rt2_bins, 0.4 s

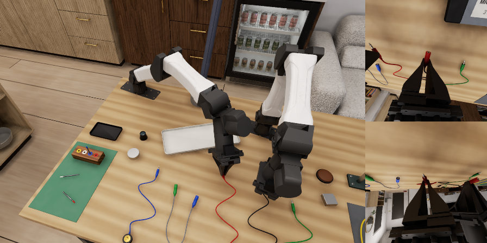R 349 225 872, 52 37 -77, -60 80 -2, 8. L 325 350 876, 10 -11 -99, -5 99 -12, 10. Camera 764 290 1562, -60 -31 -74, -44 90 -1

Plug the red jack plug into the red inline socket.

0 123 129 135 95 101 169 255 134 127 148 115 109 92 255
